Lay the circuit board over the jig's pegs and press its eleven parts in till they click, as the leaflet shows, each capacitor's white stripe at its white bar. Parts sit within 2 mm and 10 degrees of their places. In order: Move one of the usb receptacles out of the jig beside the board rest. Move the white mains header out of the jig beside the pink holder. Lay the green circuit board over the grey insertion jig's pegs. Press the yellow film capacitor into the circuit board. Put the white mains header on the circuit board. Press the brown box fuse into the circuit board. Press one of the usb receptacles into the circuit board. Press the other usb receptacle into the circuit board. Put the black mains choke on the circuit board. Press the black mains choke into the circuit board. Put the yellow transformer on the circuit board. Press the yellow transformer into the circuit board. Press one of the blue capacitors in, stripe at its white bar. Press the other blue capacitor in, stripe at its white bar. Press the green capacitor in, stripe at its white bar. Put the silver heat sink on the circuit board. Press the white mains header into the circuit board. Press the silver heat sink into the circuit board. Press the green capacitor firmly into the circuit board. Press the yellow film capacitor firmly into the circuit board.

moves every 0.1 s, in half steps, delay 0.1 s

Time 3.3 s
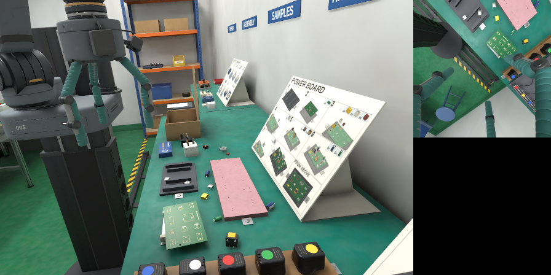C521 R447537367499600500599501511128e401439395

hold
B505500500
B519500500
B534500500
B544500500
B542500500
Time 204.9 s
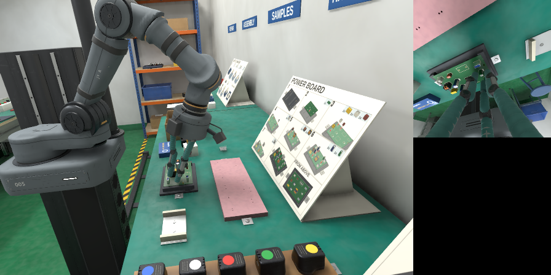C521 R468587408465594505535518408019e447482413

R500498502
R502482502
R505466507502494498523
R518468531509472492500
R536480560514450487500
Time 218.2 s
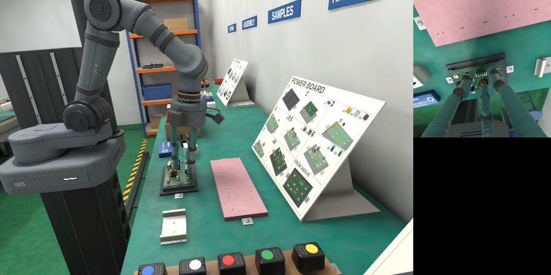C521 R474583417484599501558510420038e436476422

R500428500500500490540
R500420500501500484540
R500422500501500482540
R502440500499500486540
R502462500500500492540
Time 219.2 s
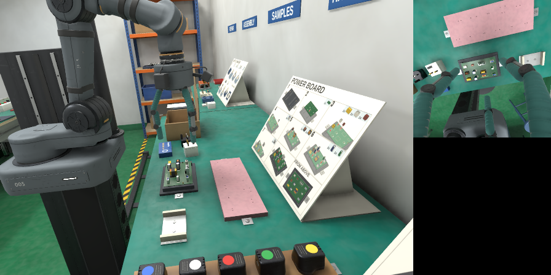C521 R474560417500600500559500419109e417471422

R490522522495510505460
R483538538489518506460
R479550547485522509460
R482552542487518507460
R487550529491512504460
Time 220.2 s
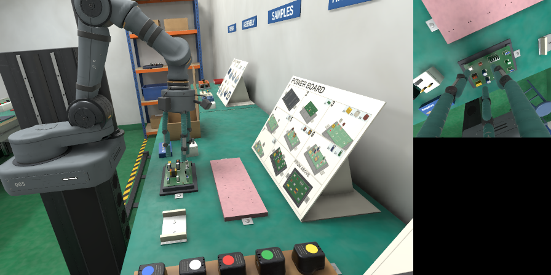C521 R469581429491599489544493410048e428474433

hold
hold
hold
R500506500
R500512500
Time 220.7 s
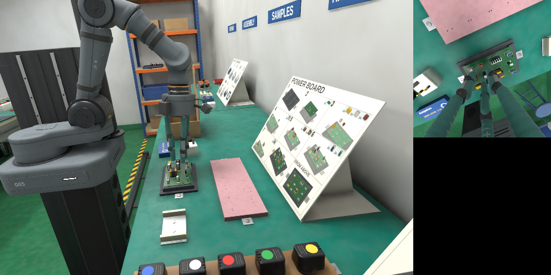C521 R469583429492599489544493410030e429474434

R500512500
R500512500
R500510500
R498510498
R500514498500500500500
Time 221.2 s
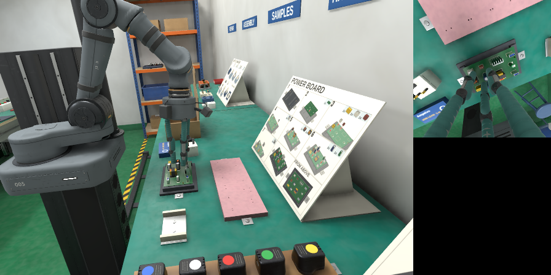C521 R469585429492599489544493410029e430474434

R500518498500500500500
hold
R497514496
R497508496
R497500496
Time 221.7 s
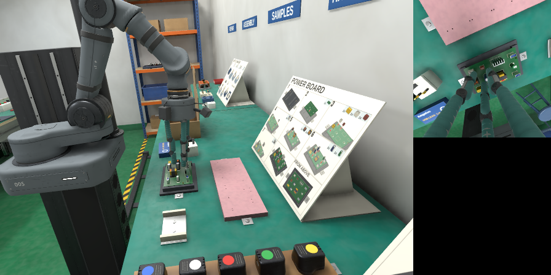C521 R469586429494599490544494410029e429474433

R498494498
R498486500
R500484500
R500488500
R502494500
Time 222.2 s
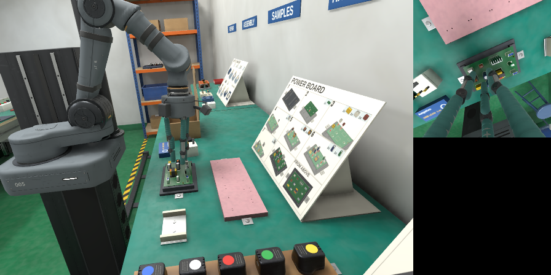C521 R469583429492599489544494410030e428473433

hold
hold
hold
R500488498502500502500
R503478493508500500500
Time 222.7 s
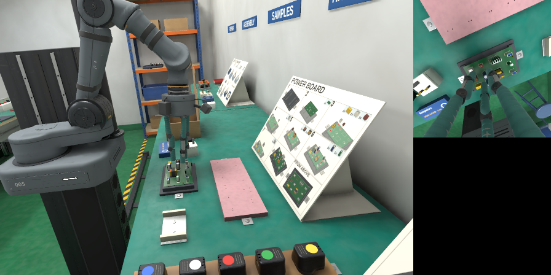C521 R469582429492599489544494410030e428473433

R507484484520500498500
R512494477532500498500
R512498477530502498500
R511498484522502498500
R505500493512500498500
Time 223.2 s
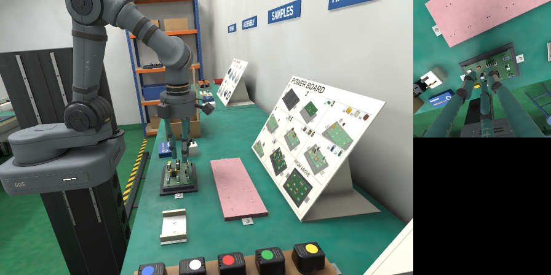C521 R472579424494599511543513411030e428473422

R502500498
hold
hold
R500506500
R498514500500502502500
R498516500
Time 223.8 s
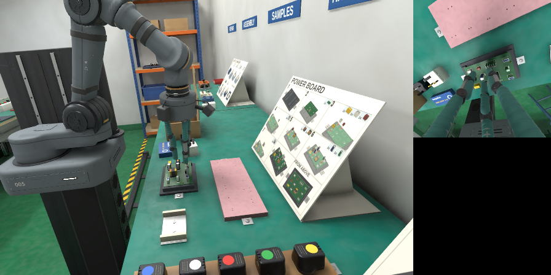C521 R472580424494599513544514411030e429473421

R500514500500500500500
R500510500
R500512500
R500516502
R498518502
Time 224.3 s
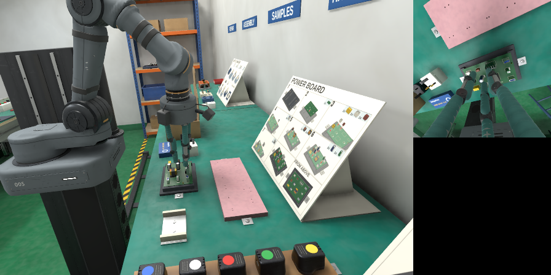C521 R472582424494599512543513411029e430473421

R498518502
R499516504
R497510505
R497502507
R497494505
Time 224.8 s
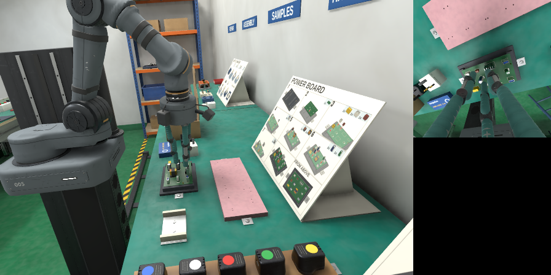C521 R472583423495599512543513411029e429473421

R498488502
R500484500
R502486500
R502492500
hold
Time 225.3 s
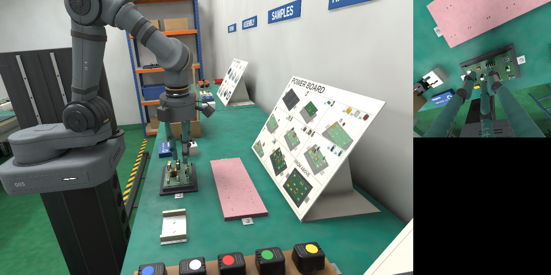C521 R472580424494599513543514411030e428473421

hold
hold
R493496493
R482490483500500500520
R472494469
R466502462
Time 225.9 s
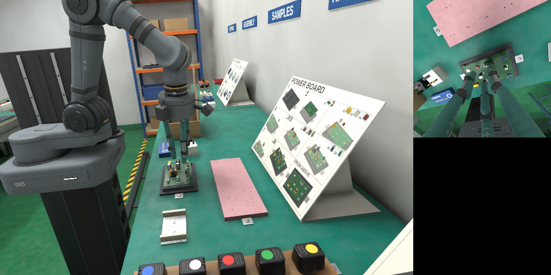C521 R469578422494599513543514411035e424472419

R474512472
R487518486
R495514495
hold
hold
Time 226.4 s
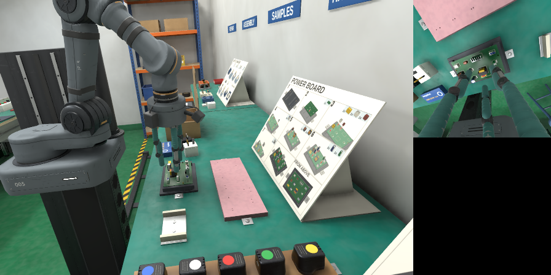C521 R465581416494599513543515411050e423472417

hold
R500508502
R500514502
R498514500
R500512500
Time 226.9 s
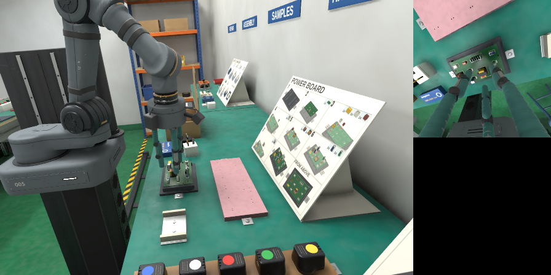C521 R464583417494599513543514411050e425472417

R500512500
R500512500
R500514502
R499516504
R499516504
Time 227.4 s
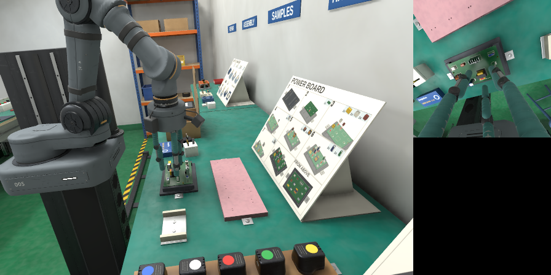C521 R465584416495599512543513411049e425472417

hold
R497508507
R497502507
R497494505
R498488502
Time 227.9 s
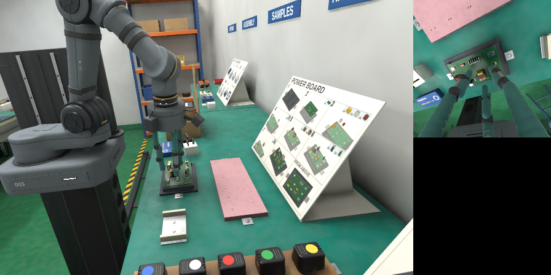C521 R464584416494599511543513411050e425472418

R500484500
R502486500
R502492500
hold
hold
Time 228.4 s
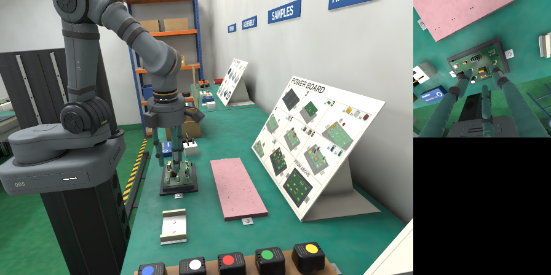C521 R465581416494599513543514411050e423472417

R491490508494500501500
R477484517486500501500
R458488535474498501500
R448500545466498503500
R460512536472500503500
